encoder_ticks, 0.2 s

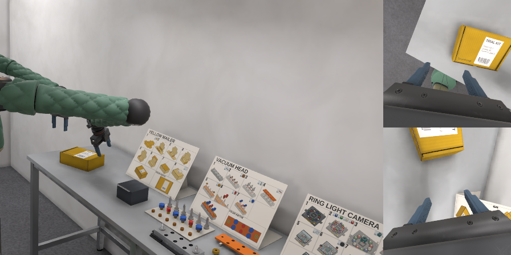R joints 86 34 -108 113 52 -64 -16, 740 -24 1010, 41 12 -90, 87 26 43, 80. L joints 100 61 -117 120 84 -72 76, 652 315 1062, 0 0 -100, 29 -96 0, 80. Torso joints 854. Base. Camera -450 -1721 1704, 72 65 -25, 68 -72 11
3023,2436,824,3336,2645,1321,1869,80,3181,2739,721,3411,3007,1233,2911,80,854,0,0,2048

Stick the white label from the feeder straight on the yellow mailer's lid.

3022,2435,825,3337,2645,1319,1870,80,3180,2740,721,3411,3006,1233,2910,80,854,0,0,2048
